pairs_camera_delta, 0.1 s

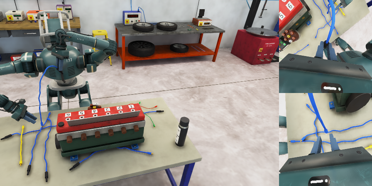R -662 170 1210, 61 59 53, 26 48 -84, 27. L -501 -154 1208, -19 92 34, -81 -34 47, 13. Base. Camera 954, 5 -84 -54

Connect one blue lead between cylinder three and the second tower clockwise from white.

R: position x=+17 y=+13 z=+10 rotation rx=+0.2 ry=+0.6 rz=-1.0 grip=-3 | L: position x=+0 y=+0 z=+0 rotation rx=-0.1 ry=+0.0 rz=+0.0 grip=-13 | base forward=+0 left=+0 turn_left=+0.0
